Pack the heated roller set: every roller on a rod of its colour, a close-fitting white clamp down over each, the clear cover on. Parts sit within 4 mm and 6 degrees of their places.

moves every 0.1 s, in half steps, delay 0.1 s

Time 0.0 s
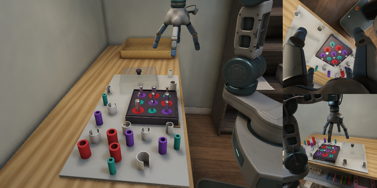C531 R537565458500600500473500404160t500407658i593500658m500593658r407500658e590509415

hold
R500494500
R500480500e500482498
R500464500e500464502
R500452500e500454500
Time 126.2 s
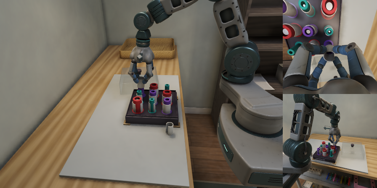C531 R497602451494600498439498579031t500474657i525500657m500524657r475500657e563506427

R498556500
R502544500
R500526500
R500512498
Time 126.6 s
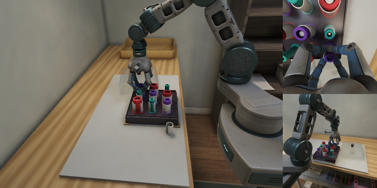C531 R496612451499600500439500579031t500474657i525500657m500524657r475500657e555509428

hold
hold
hold
Rt500503499i494500497m500494498r506500497
R500500500t500499500i500500501m500499500r499500500
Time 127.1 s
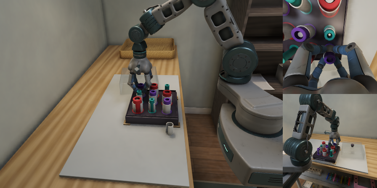C531 R496613451499600500439500579031t500474657i525500657m500524657r475500657e554510428

Rt500498500i502500500m500502500r498500500
R500498500t500496500i504500500m500504500r496500500
R500478500t500493500i508500499m500508500r492500500
R500454498500498498500m500508500r493500500
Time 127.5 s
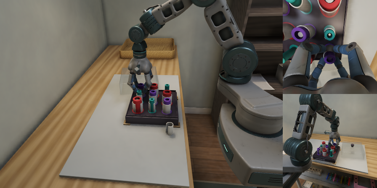C531 R496613451499600500439500579037t500471657i528500658m500527657r472500657e554510428

R505430486502494498500t500497500m500505500r496500500
R511420470506488496500i502500500e539478472
R524432447508484494500
R533456425510482494500
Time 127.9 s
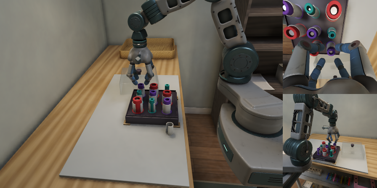C531 R498598447500600503434498575048t500466657i534500657m500533657r467500657e560506425

R538478412510482494500
R540492408508482492500
R540504408508482492500
R540514408508482492500
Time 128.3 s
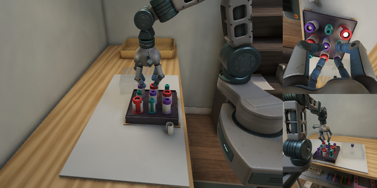C531 R507594429503599510425496566048t500466657i534500657m500533657r467500657e570501416

R540520408508482494500
R538526412508484494500
R538532414508484492500
R536540415508482492500
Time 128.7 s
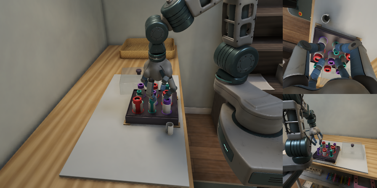C531 R515598410505598518417495555048t500466657i534500657m500533657r467500657e573499411

R533550419508482494500
R531556429506482494500
R522554449506486494500
R513546473504490496500
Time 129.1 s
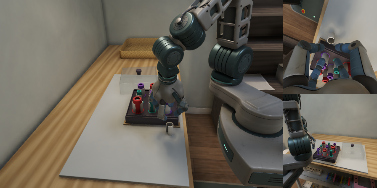C531 R523609394507597525410495544048t500466657i534500657m500533657r467500657e568500405

R504528490
hold
R500500500
hold
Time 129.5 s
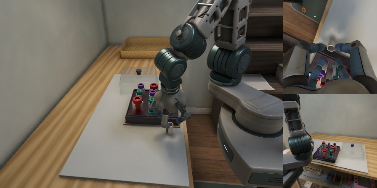C531 R524614392507596527409495541048t500466657i534500657m500533657r467500657e563501401

hold
R500522500t500504500i496500500m500495500r505500500e492510492
R500542500
R500548500i496500500m500495500r505500500
R500542500t500504500i496500500m500495500r505500500
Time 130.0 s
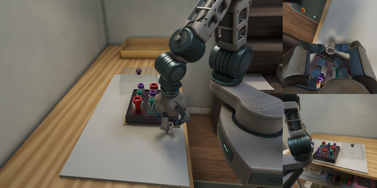C531 R524618392507596527409495541042t500469657i531500657m500530657r470500657e561503399

R500526500i496500500m500495500r505500500
Rt500504500i496500500m500495500r505500500
Rt500504500i496500500m500495500r505500500
Ri496500500m500495500r505500500
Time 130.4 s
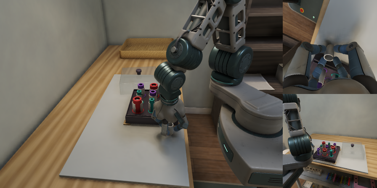C531 R524624392507596527409495541032t500473657i527500657m500525657r475500657e557504397

Rt500504500i496500500m500495500r505500500
R500496500t500504500i495500500m500495500r502500500
R502476500t500501500i498500499m500498499r503500499
R502452502500496500500t500503498i493500497m500493496r508500496
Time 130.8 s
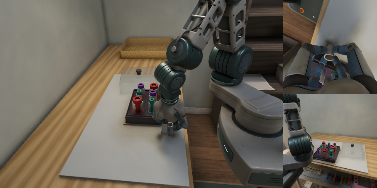C531 R524624392507596527409495541025t500477657i524500658m500521658r478500658e557504397

R502428506496486500500t500506497i489500495m500488494r513500494
R501414516494476500500t500507497i488500495m500488494r513500494
R503414532492468502500i488500494
R504420548492464502500t500506497r511500495
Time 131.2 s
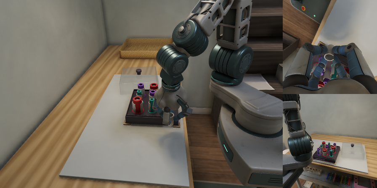C531 R524610394504597524405496532023t500477657i523500657m500519657r480500657e568500405

R505432564492464502500
R507446576492464502500i489500495
R508458586492464502500
R508468590492464502500
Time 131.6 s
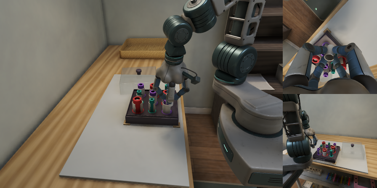C531 R524596406497598517400496507023t500477656i523500657m500519657r480500657e587499415

R508478592492464502500
R506484594492464502500
R506492594492464502500
R508500594492464502500
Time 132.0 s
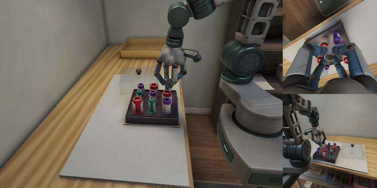C531 R526590425492599509402494481023t500477656i523500657m500519657r480500657e597499415

R508512594492464502500
R506520590492466504500
R503528566494472504500
R502530540496480502500
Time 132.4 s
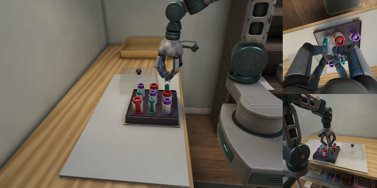C531 R527592445490600499410491457023t500477656i523500657m500519657r480500657e593499417

R501520516498490500500
hold
R500500500
hold
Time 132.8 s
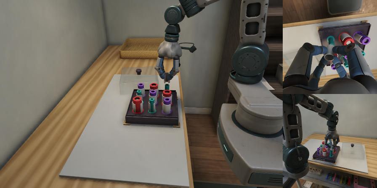C531 R527596450490599496415489449023t500477656i523500657m500519657r480500657e590499421

hold
R498502500494498498500
R496506500488498493500
R496510502
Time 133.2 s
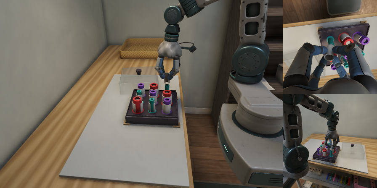C531 R527597450491599493415489449023t500477656i523500657m500519657r480500657e589500421

R500512500
R502508494
R502506490502500500500
R503508488514500503500
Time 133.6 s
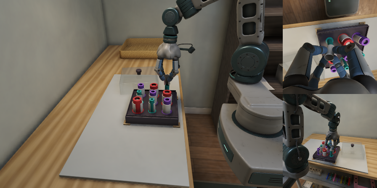C531 R527599449493599491415489449023t500477656i523500657m500519657r480500657e586500423

R505514486526500507500
R505526484534500509500
R505540488532500509500
R502552496522500507500
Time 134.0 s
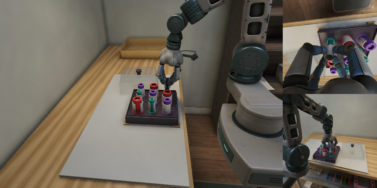C531 R527603447487599509415494448023t500477656i523500657m500519657r480500657e591499418

R500554500
R500542500
R500526498
R502512498
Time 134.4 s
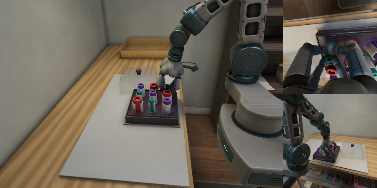C531 R527613447485598516415496447023t500477656i523500657m500519657r480500657e587499418

hold
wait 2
Rt500503499i494499498m500495498r506499498
R498502500t500501500i499500500m500501500r499500500
Rt500498500i502500500m500502500r498500500
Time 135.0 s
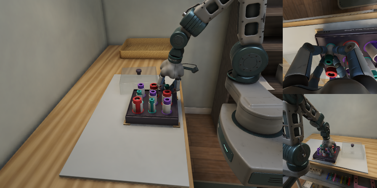C531 R528614447485598516415495447023t500477656i523500657m500519657r480500657e586500419

R500496500t500496500i504500500m500504500r496500500
R500476500t500490500i510500500m500512500r488500500
R500454502m500512500
R494430508498500498500t500495501i506500500m500509500
